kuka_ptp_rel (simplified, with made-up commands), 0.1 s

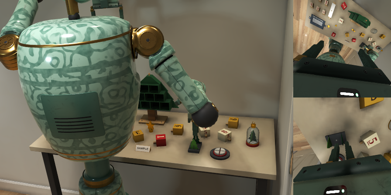R joints -21 34 8 112 70 -109 -35, 251 -405 875, 1 1 -100, 97 -26 1, 19. L joints 128 1 -99 73 164 -114 108, 410 -42 1358, 0 0 -100, 0 -100 0, 110. Torso joints 475. Base. Camera -1073 -317 1633, 91 8 -40, 5 -99 -8

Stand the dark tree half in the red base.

R: PTP_REL {A1 0.31, A2 -0.37, A3 -0.54, A4 -1.32, A5 -1.17, A6 1.44, A7 -1.12}
R: GRIP(17.5)
